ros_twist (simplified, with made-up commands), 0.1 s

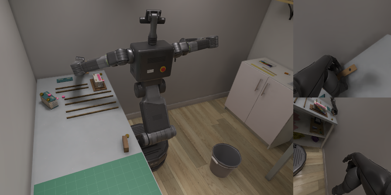R 323 -381 967, 0 0 -100, 64 77 0, 59, tips 15 -4 124, 15 97 125, 6 43 74, -10 40 66, -22 39 59. L 533 455 835, 2 0 -100, -100 2 -2, 7, tips 18 -31 106, 18 -61 108, 6 -43 69, -10 -41 61, -21 -40 55. Base. Camera -1174 583 1811, 71 -35 -61, -40 -92 6

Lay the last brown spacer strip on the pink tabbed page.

right_twist: {linear: {x: -0.003, y: -0.001, z: 0.001}, angular: {x: 0.00, y: 0.00, z: 0.00}}
right_gripper: {position: 0.059}
right_thumb: {thumb_x: 0.000, thumb_y: 0.000, thumb_z: 0.000}
right_index: {index_x: 0.000, index_y: 0.000, index_z: 0.000}
right_middle: {middle_x: 0.000, middle_y: 0.000, middle_z: 0.000}
right_ring: {ring_x: 0.000, ring_y: 0.000, ring_z: 0.000}
right_little: {little_x: 0.000, little_y: 0.000, little_z: 0.000}
left_twist: {linear: {x: -0.003, y: -0.001, z: 0.029}, angular: {x: 0.00, y: 0.00, z: 0.00}}
left_gripper: {position: 0.003}
left_thumb: {thumb_x: 0.000, thumb_y: 0.000, thumb_z: 0.000}
left_index: {index_x: 0.000, index_y: 0.000, index_z: 0.000}
left_middle: {middle_x: 0.000, middle_y: 0.000, middle_z: 0.000}
left_ring: {ring_x: 0.000, ring_y: 0.000, ring_z: 0.000}
left_little: {little_x: 0.000, little_y: 0.000, little_z: 0.000}
cmd_vel: {linear: {x: 0.000, y: 0.000}, angular: {z: 0.00}}
